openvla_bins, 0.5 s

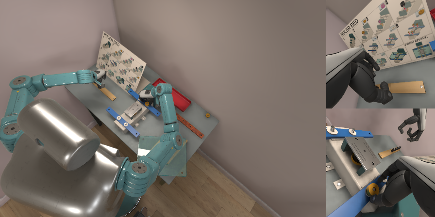R -110 -42 1151, -7 44 90, -93 -36 10, 23, tips 11 19 124, 15 69 125, 6 43 74. L -375 -163 1133, -7 44 90, -19 87 -44, 21, tips 17 -22 106, 17 -72 107, 6 -43 74. Base. Camera 1120, 7 -44 -90

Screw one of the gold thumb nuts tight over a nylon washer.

140 131 127 128 128 128 39 131 131 128 128 128 128 128 128 128 128 128 128 128 128 128 56 128 128 128 128 128 128 128 128 128 128 128 128
